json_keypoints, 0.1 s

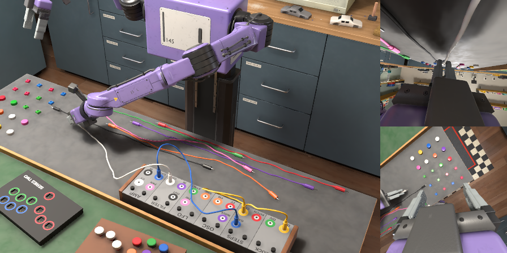R 355 -480 255, 39 -18 -90, -43 -90 0, 94. L 489 -237 37, -15 -76 -63, 97 -25 6, 10. Base. Camera 1394 691 972, -70 -37 -62, -46 89 0
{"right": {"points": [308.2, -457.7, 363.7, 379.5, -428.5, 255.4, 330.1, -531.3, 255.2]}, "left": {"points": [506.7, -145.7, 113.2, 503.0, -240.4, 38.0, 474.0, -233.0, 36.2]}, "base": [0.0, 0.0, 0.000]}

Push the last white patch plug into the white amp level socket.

{"right": {"points": [307.4, -457.8, 363.9, 378.7, -428.6, 255.7, 329.4, -531.3, 255.5]}, "left": {"points": [505.2, -135.0, 177.0, 498.0, -218.4, 90.4, 479.6, -211.1, 87.2]}, "base": [0.1, 0.0, 0.000]}
